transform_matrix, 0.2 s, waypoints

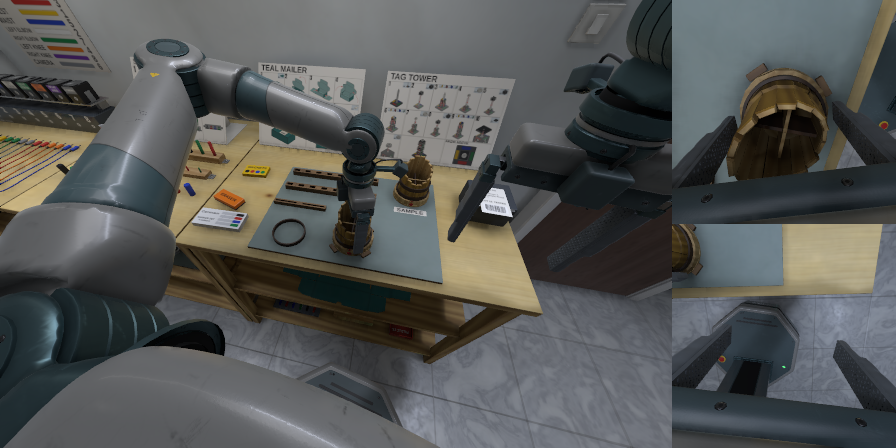R 399 -130 244, 0 0 -100, 0 -100 0, 128. L 496 129 52, -1 0 -100, -87 -50 1, 118. Base. Camera 127 29 520, 60 24 -76, 37 -93 0
right matrix: 1.000 -0.001 -0.003 0.399 -0.001 -1.000 -0.001 -0.130 -0.003 0.001 -1.000 0.244; gripper: 0.128
left matrix: 0.499 -0.867 -0.013 0.496 -0.867 -0.499 0.003 0.129 -0.009 0.010 -1.000 0.052; gripper: 0.118
base: 0.000 0.000 0.000

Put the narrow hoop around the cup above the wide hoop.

right matrix: 1.000 -0.001 -0.002 0.399 -0.001 -1.000 -0.002 -0.130 -0.002 0.002 -1.000 0.244
left matrix: 0.499 -0.867 -0.002 0.496 -0.867 -0.499 -0.002 0.128 0.001 0.003 -1.000 0.103
